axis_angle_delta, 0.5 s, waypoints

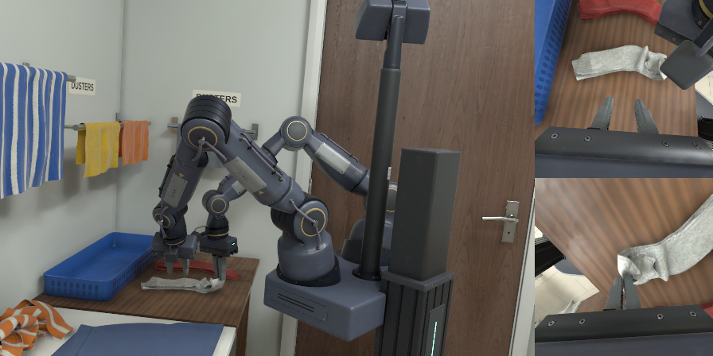R 378 156 54, -6 -12 -99, 99 14 -7, 3. L 390 305 97, 33 -41 -85, -78 -63 0, 34. Base. Camera -678 1130 552, 67 -73 -13, -73 -68 8

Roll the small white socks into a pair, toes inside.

right position: 2.5 1.1 1.4; rotation: -0.38 0.46 0.80 12.0; gripper: 0.0
left position: 0.0 0.0 0.0
base: 0.0 0.0 0.0
